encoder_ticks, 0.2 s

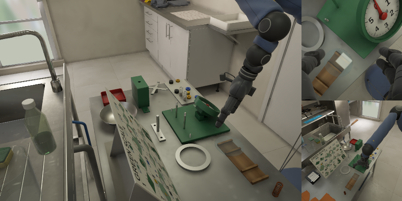R joints 121 32 -118 127 -73 1 -36, 659 -158 108, 24 -11 -97, -78 -61 -12, 121, tips 0 -73 177, 15 71 178, -15 71 178. Torso joints 568. Base. Camera 1149 414 650, -25 -79 -55, -95 32 -3
3426,2416,705,3498,1217,2055,1634,121,0,-73,177,15,71,178,-15,71,178,568,0,0,2048

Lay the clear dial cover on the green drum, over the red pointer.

3414,2398,715,3467,1221,2096,1663,121,0,-73,177,15,71,178,-15,70,178,569,0,0,2048
